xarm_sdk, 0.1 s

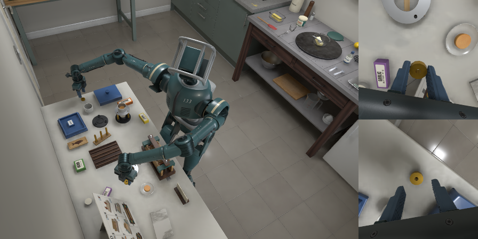R 318 -703 65, -1 0 -100, -87 -49 1, 47. L 577 47 104, 2 0 -100, -27 96 -1, 29. Base. Camera 981 613 1449, -53 -37 -76, -64 76 9
right.set_servo_cartesian([318.3, -703.1, 65.5, 179.5, 0.0, -60.7])
right.set_gripper_position(367)
left.set_servo_cartesian([577.5, 47.1, 103.5, -179.6, 0.9, -164.6])
left.set_gripper_position(224)
base.move(0.0, 0.0, 0.0)

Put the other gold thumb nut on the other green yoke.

right.set_servo_cartesian([318.4, -703.1, 65.4, 179.5, 0.0, -60.7])
left.set_servo_cartesian([574.5, 48.2, 160.5, -179.6, 0.9, -163.6])
left.set_gripper_position(124)
base.move(0.1, 0.2, 0.0)
